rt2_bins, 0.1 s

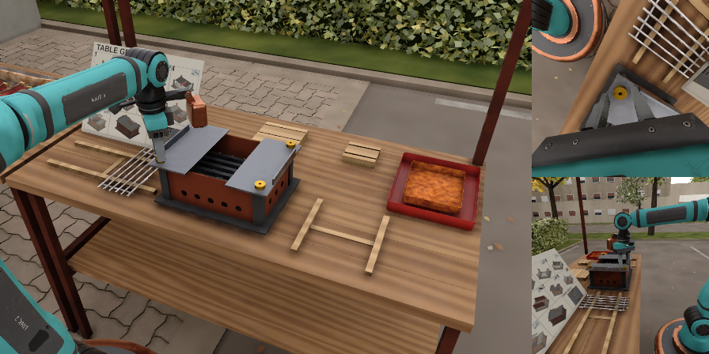R 479 122 165, 0 0 -100, 49 87 0, 39. Base. Camera -106 -711 796, 62 52 -59, 64 -77 0

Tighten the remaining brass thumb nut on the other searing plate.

0 128 128 127 128 128 128 165 128 128 128
